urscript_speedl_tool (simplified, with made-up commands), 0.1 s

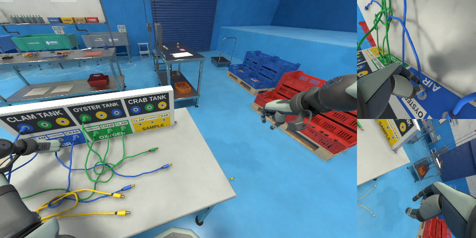R 318 291 306, 20 98 6, -32 0 95, 11, tips 13 22 104, 13 56 105, 5 36 62, -8 34 55. L -605 492 356, -48 62 62, -88 -40 -27, 0, tips 13 -32 104, 14 -46 106, 6 -38 53, -9 -36 47. Base. Head 7 41. Camera 1369, 0 66 75, 100 0 0

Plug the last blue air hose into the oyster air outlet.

right: speedl(in_tool([-0.002, -0.005, 0.000, 0.00, 0.00, 0.00]), a=5)
right: rq_move(219)
right: set_thumb([0.000, 0.000, 0.000])
right: set_index([0.000, 0.000, 0.000])
right: set_middle([0.000, 0.000, 0.000])
right: set_ring([0.000, 0.000, 0.000])
left: speedl(in_tool([-0.030, -0.002, 0.027, 0.00, 0.00, 0.00]), a=5)
left: rq_move(254)
left: set_thumb([0.000, 0.000, 0.000])
left: set_index([0.000, 0.000, 0.000])
left: set_middle([0.000, 0.000, 0.000])
left: set_ring([0.000, 0.000, 0.000])
set_base([0.000, 0.000, 0.00])
set_head([0.00, 0.00])
